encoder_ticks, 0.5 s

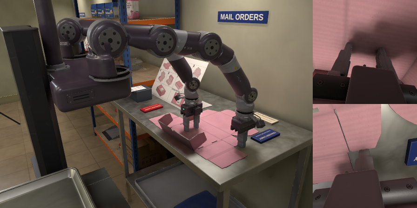R joints 13 97 -9 56 -1 36 -102, 552 -308 12, 0 -1 -100, 100 0 0, 0. L joints -31 94 -9 62 0 33 -59, 482 -68 15, 0 0 -100, -100 0 0, 50. Torso joints 949. Base. Camera -203 -871 560, 49 79 -37, 84 -54 -4
2198,3153,1942,2686,2038,2455,883,0,1693,3122,1950,2750,2046,2419,1382,50,949,0,0,2048

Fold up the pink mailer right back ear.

2190,3116,1949,2726,2045,2451,886,0,1693,3134,1950,2739,2051,2417,1377,50,949,0,0,2049
